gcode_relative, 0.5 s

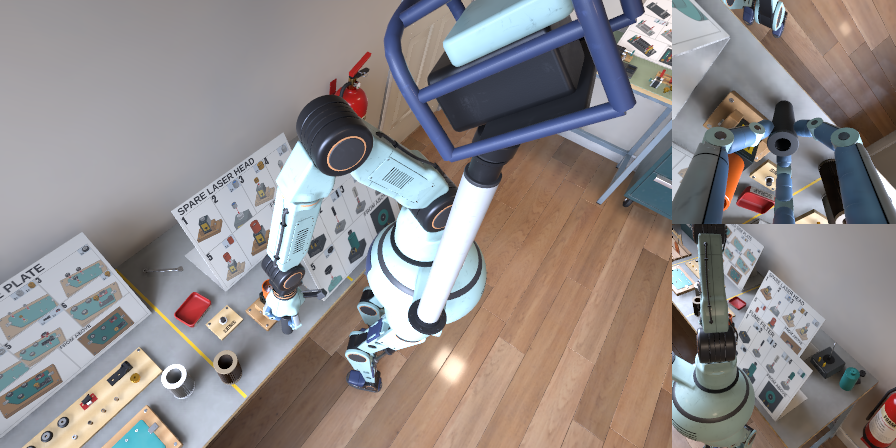R 269 255 91, 0 0 -100, 12 99 0, 27, tips 0 -22 146, 18 11 146, -19 11 146. Base. Camera 72 664 1121, 13 -58 -80, -95 -29 6

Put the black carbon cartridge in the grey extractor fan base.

G91 G1 X0.0 Y0.0 Z12.8 A0.0 B0.0 C0.0 S12.3
M100 (index) 0.1 1.1 0.9
